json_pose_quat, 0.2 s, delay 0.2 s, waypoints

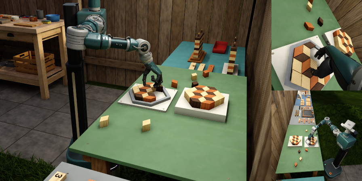R 388 -397 77, -24 -4 -97, 96 15 -25, 44, tips 15 17 124, 24 76 126, 6 77 125, -10 41 66, -21 39 59. Base. Camera 298 -1746 650, 1 91 -41, 100 0 1
{"arm": {"position": [0.388, -0.397, 0.077], "rotation": [0.082, -0.646, -0.753, 0.094], "gripper": 0.044, "thumb": [0.015, 0.017, 0.124], "index": [0.024, 0.076, 0.126], "middle": [0.006, 0.077, 0.125], "ring": [-0.010, 0.041, 0.066], "little": [-0.021, 0.039, 0.059]}, "base": [0.000, 0.000, 0.000]}

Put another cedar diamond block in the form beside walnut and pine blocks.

{"arm": {"position": [0.432, -0.359, 0.082], "rotation": [0.077, -0.647, -0.753, 0.092], "gripper": 0.049, "thumb": [0.015, 0.014, 0.124], "index": [0.024, 0.078, 0.126], "middle": [0.006, 0.079, 0.125], "little": [-0.022, 0.039, 0.059]}}
